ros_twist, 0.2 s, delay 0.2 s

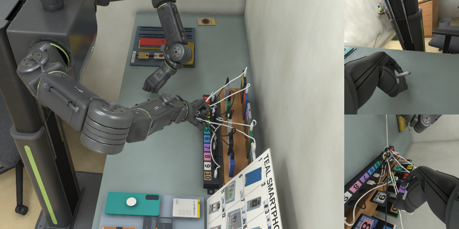R 506 -99 183, 67 -2 -74, 3 100 0, 9, tips 14 24 90, 15 55 91, 5 36 63, -8 34 56, -18 33 50. L 282 202 37, -26 22 -94, 64 77 0, 0, tips 13 -30 90, 16 -45 91, 5 -38 53, -8 -36 47, -18 -35 43. Base. Camera 492 -991 1109, -7 70 -71, 99 11 0

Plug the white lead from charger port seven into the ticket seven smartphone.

right_twist: {linear: {x: 0.000, y: 0.000, z: 0.000}, angular: {x: 0.00, y: 0.00, z: 0.00}}
right_gripper: {position: 0.008}
right_thumb: {thumb_x: 0.000, thumb_y: 0.000, thumb_z: 0.000}
right_index: {index_x: 0.000, index_y: 0.000, index_z: 0.000}
right_middle: {middle_x: 0.000, middle_y: 0.000, middle_z: 0.000}
right_ring: {ring_x: 0.000, ring_y: 0.000, ring_z: 0.000}
right_little: {little_x: 0.000, little_y: 0.000, little_z: 0.000}
left_twist: {linear: {x: 0.000, y: 0.000, z: 0.000}, angular: {x: 0.00, y: 0.00, z: 0.00}}
left_gripper: {position: 0.000}
left_thumb: {thumb_x: 0.001, thumb_y: -0.013, thumb_z: -0.010}
left_index: {index_x: 0.002, index_y: 0.012, index_z: -0.012}
left_middle: {middle_x: 0.000, middle_y: 0.000, middle_z: 0.000}
left_ring: {ring_x: 0.000, ring_y: 0.000, ring_z: 0.000}
left_little: {little_x: 0.000, little_y: 0.000, little_z: 0.000}
cmd_vel: {linear: {x: 0.000, y: 0.000}, angular: {z: 0.00}}
